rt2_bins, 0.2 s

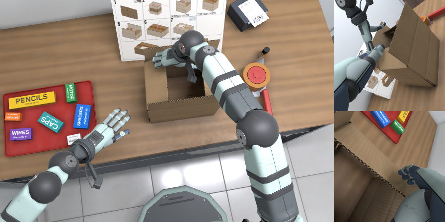R 620 -54 260, -1 -35 -94, 34 88 -33, 81, tips 13 -31 89, 17 110 89, 4 111 90, -10 111 88. L 414 185 306, 10 -12 -99, -69 71 -16, 25, tips 47 -87 63, 22 -121 81, 4 -128 86, -15 -122 81. Base. Camera 231 59 1222, 25 -5 -97, -18 -98 1

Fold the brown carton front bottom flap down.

0 128 115 113 136 129 130 0 128 128 128 128 128 128 128 128 128 128 128 128 132 108 126 125 125 128 177 128 128 128 128 128 128 128 128 128 128 128 128 128 128 128
